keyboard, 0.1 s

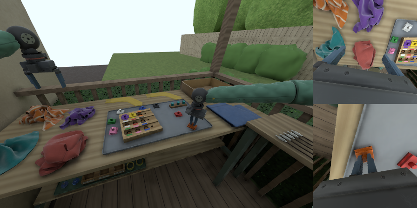R 245 478 524, 0 100 0, -79 0 62, 14. L -552 207 514, 0 100 0, 99 0 16, 110. Camera 1315, 0 53 85, 100 0 0

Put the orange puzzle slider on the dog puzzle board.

R> a4 r11 w1 q1 x14
